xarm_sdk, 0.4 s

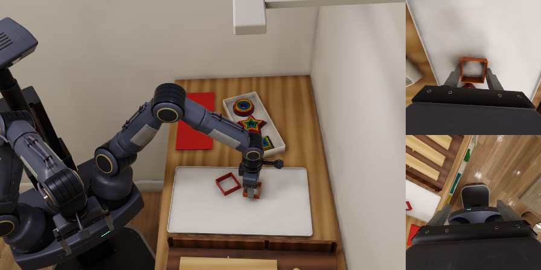R 377 7 310, 0 0 -100, 0 -100 0, 110. L 334 567 27, 0 0 -100, 69 -72 0, 57. Base. Camera 1091 2 1358, -60 31 -74, 53 84 -8
right.set_servo_cartesian([377.0, 7.0, 310.5, 179.9, 0.1, 0.0])
right.set_gripper_position(850)
left.set_servo_cartesian([334.5, 567.2, 27.0, -179.8, -0.1, 44.0])
left.set_gripper_position(441)
base.move(0.0, 0.0, 0.0)

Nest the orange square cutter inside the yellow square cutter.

right.set_servo_cartesian([376.9, 6.7, 310.6, 179.9, 0.0, 0.0])
left.set_servo_cartesian([324.1, 577.3, 67.4, -179.8, -0.1, 46.4])
left.set_gripper_position(396)
base.move(0.0, 0.1, 0.0)
